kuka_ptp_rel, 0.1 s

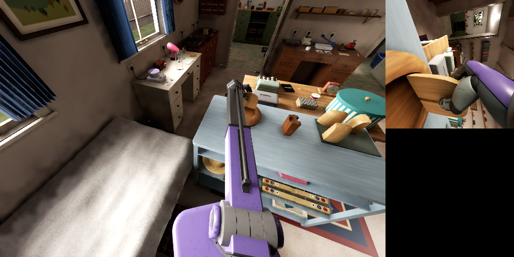R joints 21 90 278 -50 -54 11, 813 -439 128, -25 -63 -73, 88 -46 10, 44, tips 15 16 122, 20 74 123, 4 77 123, -12 75 119, -28 72 108. Torso joints 626. Base. Head -12 49. Camera 31 149 755, 65 -13 -75, -20 -98 0

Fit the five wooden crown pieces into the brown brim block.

PTP_REL {A1 -0.01, A2 -0.42, A3 1.7, A4 -0.08, A5 0.13, A6 0.20}
GRIP(29.2)
